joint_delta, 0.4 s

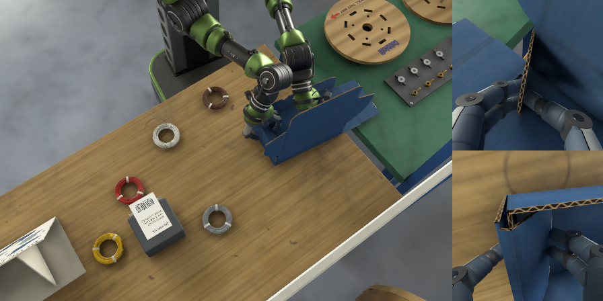R joints -19 29 70 -32 -99 -74, 646 -74 34, 16 16 -97, -2 99 16, 45, tips 0 -29 144, 12 34 147, -12 31 146. L joints -17 15 78 -4 -37 129, 703 119 25, 55 41 -73, 60 -80 0, 0, tips 0 1 142, 12 -12 145, -12 -13 145. Torso joints 615. Base. Camera 1121 -449 1217, -36 19 -91, 45 89 0

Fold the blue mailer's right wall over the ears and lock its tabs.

R499497508498497499480t500504499i500493500m500493499 L500498503499502501500t500485492i500513493m500518493 B500500500
